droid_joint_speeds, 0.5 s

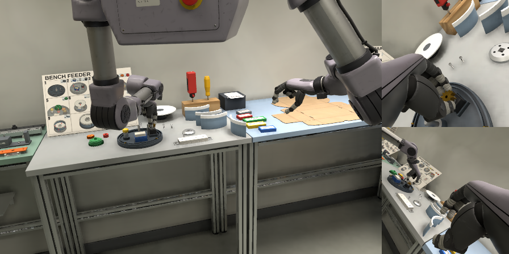R joints -7 34 109 96 -59 -66, 430 -220 177, 25 51 -83, 37 74 56, 40, tips 15 19 124, 23 74 126, 5 75 125, -11 40 66, -27 38 60. L joints -2 4 97 -5 -58 12, 478 313 67, 2 2 -100, -98 -17 -3, 18, tips 15 -31 124, 22 -62 125, 5 -65 125, -12 -43 56, -28 -40 50. Torso joints 623. Base. Camera -702 -228 503, 90 28 -34, 28 -96 -6

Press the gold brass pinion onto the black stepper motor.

[0.00, 0.00, 0.00, 0.00, 0.00, 0.00, 0.58, 0.000, 0.000, 0.000, 0.000, 0.000, 0.000, 0.000, 0.000, 0.000, 0.000, 0.000, 0.000, 0.000, 0.000, 0.000, 0.00, 0.00, -0.07, -0.01, 0.07, 0.01, 0.97, 0.000, 0.000, 0.000, 0.000, 0.000, 0.000, 0.000, 0.000, 0.000, 0.000, 0.000, 0.000, 0.000, 0.000, 0.000, 0.000, 0.000, 0.000, 0.000]
